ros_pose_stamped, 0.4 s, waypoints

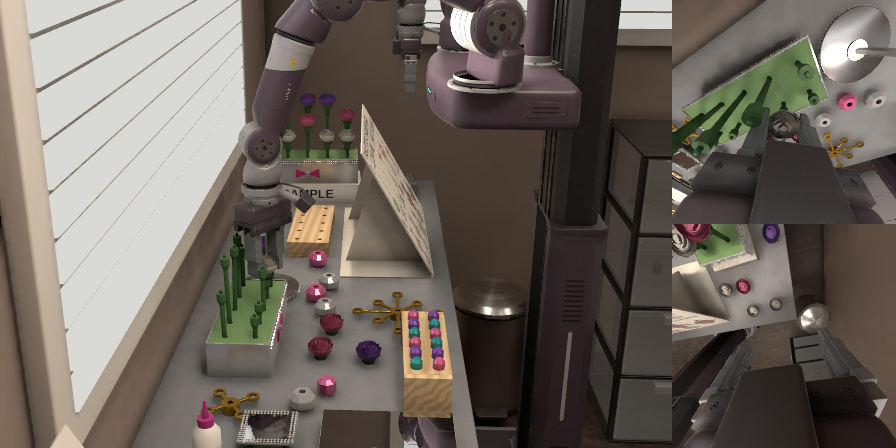R 174 -529 272, 0 0 -100, 0 -100 0, 94. L 442 327 123, -1 -1 -100, -61 -79 1, 40. Base. Camera 236 1750 741, 5 -93 -35, -100 -6 0
right_pose: {position: {x: 0.1738, y: -0.5286, z: 0.2724}, orientation: {x: -1.000, y: 0.000, z: 0.001, w: 0.001}}
right_gripper: {position: 0.0940}
left_pose: {position: {x: 0.4417, y: 0.3275, z: 0.1235}, orientation: {x: 0.947, y: -0.322, z: -0.004, w: 0.004}}
left_gripper: {position: 0.0402}
base: {forward: 0.0000, left: 0.0000, turn_left: 0.000}

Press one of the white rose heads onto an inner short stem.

right_pose: {position: {x: 0.1735, y: -0.5287, z: 0.2723}, orientation: {x: -1.000, y: 0.000, z: 0.001, w: 0.001}}
left_pose: {position: {x: 0.4414, y: 0.3271, z: 0.1165}, orientation: {x: 0.947, y: -0.322, z: -0.003, w: 0.004}}
left_gripper: {position: 0.0306}
